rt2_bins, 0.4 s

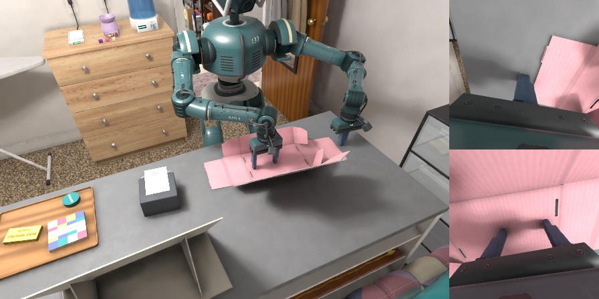R 511 -26 15, 1 0 -100, 9 -100 0, 76. L 486 314 12, 0 0 -100, 2 -100 0, 0. Base. Camera 1260 -352 805, -73 17 -66, 25 97 -3

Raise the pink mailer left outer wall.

0 128 128 128 128 128 128 79 138 114 132 127 128 125 254 128 128 128
